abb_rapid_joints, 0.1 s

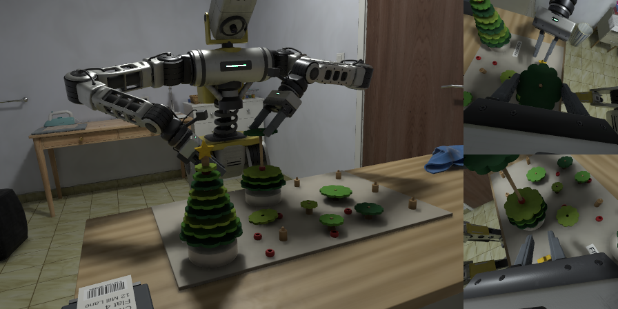R joints 72 73 -94 113 -67 39 -55, 404 -186 126, 18 68 -71, 97 -25 0, 29. L joints 76 31 -79 108 -86 54 -20, 400 -57 218, -1 -71 -71, -100 2 0, 82. Torso joints 423. Base. Camera 1219 -460 377, -91 35 -24, 37 93 -6
T_ROB_R: MoveAbsJ [72.2,72.7,-94.1,113.3,-66.6,38.7,-54.8], vmax, fine, tool0;
T_ROB_R: g_MoveTo 28.6;
T_ROB_L: MoveAbsJ [75.8,31.3,-79.3,107.6,-86.4,53.9,-20.4], vmax, fine, tool0;
T_ROB_L: g_MoveTo 82.1;
Set_torso [423.3];
Set_base [0.0,0.0,0.0];

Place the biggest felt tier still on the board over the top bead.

T_ROB_L: MoveAbsJ [72.3,31.3,-81.1,106.5,-89.1,51.3,-22.5], vmax, fine, tool0;
T_ROB_L: g_MoveTo 81.0;
